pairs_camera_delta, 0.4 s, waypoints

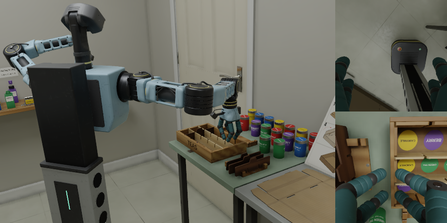R 261 106 1383, 6 94 33, -46 -27 85, 11, tips 19 -14 131, 19 13 130, -19 13 130, -19 -12 131. L -414 -147 1668, 7 95 31, 93 6 -37, 112, tips 19 66 131, 19 -66 131, -19 -66 131, -19 66 131. Base. Camera 649, -7 -95 -31

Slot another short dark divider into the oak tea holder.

R: position x=+43 y=+35 z=-74 rotation rx=-0.5 ry=+0.1 rz=-0.2 grip=+1 thumb thumb_x=+0 thumb_y=-1 thumb_z=+0 index index_x=+0 index_y=+2 index_z=+1 middle middle_x=+0 middle_y=+2 middle_z=+1 ring ring_x=+0 ring_y=-2 ring_z=+1 | L: position x=+0 y=+0 z=+0 rotation rx=+0.1 ry=+0.0 rz=+0.0 | base forward=+0 left=+0 turn_left=+0.0
